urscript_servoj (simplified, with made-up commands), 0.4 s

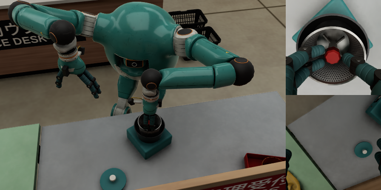R joints 154 59 -88 89 123 -100 -25, 492 -92 1030, 0 0 -100, 0 100 0, 126, tips 0 -75 146, 12 74 147, -12 74 147. L joints 129 75 -81 122 -75 86 -95, 438 161 855, 1 0 -100, -99 -16 -1, 26, tips 0 22 145, 12 -21 146, -12 -21 146. Torso joints 310. Base. Camera 1041 297 1696, -65 -18 -74, -26 96 0
right: servoj([2.6844, 1.0215, -1.5415, 1.5584, 2.1400, -1.7385, -0.4428])
right: rq_move(0)
right: set_thumb([0.000, -0.075, 0.146])
right: set_index([0.012, 0.074, 0.147])
right: set_middle([-0.012, 0.074, 0.147])
left: servoj([2.2466, 1.3091, -1.4203, 2.1380, -1.3077, 1.5025, -1.6664])
left: rq_move(203)
left: set_thumb([0.000, 0.022, 0.145])
left: set_index([0.012, -0.021, 0.146])
left: set_middle([-0.012, -0.021, 0.146])
set_torso([0.310])
set_base([0.000, 0.000, 0.0000])

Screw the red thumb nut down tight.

right: servoj([2.6832, 1.0220, -1.5418, 1.5592, 2.1398, -1.7374, -0.4429])
left: servoj([2.2897, 1.3075, -1.4759, 2.1341, -1.2952, 1.4738, -0.7864])
left: rq_move(201)
left: set_middle([-0.012, -0.022, 0.147])
set_base([0.000, 0.000, 0.0001])
